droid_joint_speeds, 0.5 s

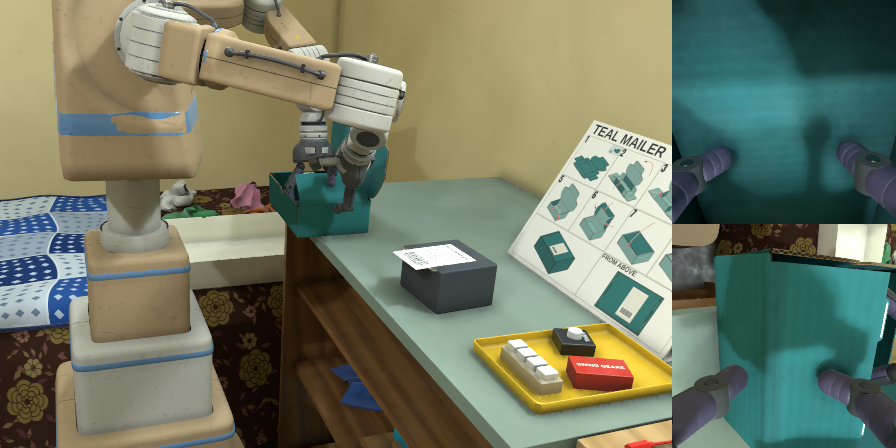R joints 82 37 -95 104 -43 7 66, 384 -65 908, 2 67 -74, 1 74 67, 44, tips 0 -31 146, 0 29 146. L joints 99 6 -123 90 -46 9 -6, 386 62 839, -1 -21 -98, 100 -3 -1, 65, tips 0 42 146, 0 -40 147. Torso joints 504. Base. Camera -111 -1331 1336, 35 87 -34, 94 -35 5

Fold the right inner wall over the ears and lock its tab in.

[-0.09, 0.00, -0.01, -0.04, 0.09, -0.01, -0.08, 0.61, 0.000, 0.000, 0.000, 0.000, 0.002, 0.002, 0.00, 0.00, 0.00, 0.00, 0.00, 0.00, 0.00, 0.45, 0.000, 0.000, 0.000, 0.000, 0.000, 0.000, 0.000, 0.000, 0.000, 0.000]
